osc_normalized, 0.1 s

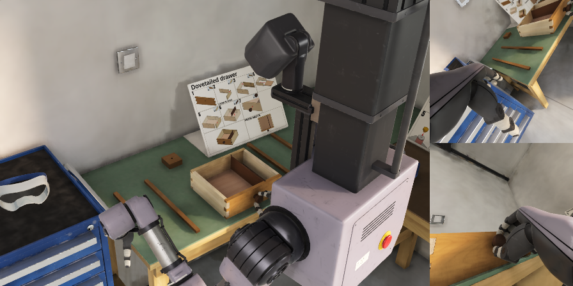R 496 -335 46, 99 -14 1, -9 -60 80, 24, tips 15 28 124, 22 67 126, 5 66 125, -12 42 56, -28 39 51. L 531 205 159, 0 0 -100, -82 57 0, 96, tips 15 12 123, 26 -106 124, 5 -106 126, -16 -107 122, -39 -99 105. Base. Camera -457 848 1281, 59 -59 -55, -71 -71 1

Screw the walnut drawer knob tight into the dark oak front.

[0.000, 0.000, 0.000, 0.294, -0.040, 0.001, 0.81, 0.000, 0.000, 0.000, 0.000, 0.000, 0.000, 0.000, 0.000, 0.000, 0.000, 0.000, 0.000, 0.000, 0.000, 0.000, 0.000, 0.000, 0.000, 0.000, 0.000, 0.000, -1.00, 0.000, 0.000, 0.000, 0.000, 0.000, 0.000, 0.000, 0.000, 0.000, 0.000, 0.000, 0.000, 0.000, 0.000, 0.000, 0.000, 0.000, 0.000]
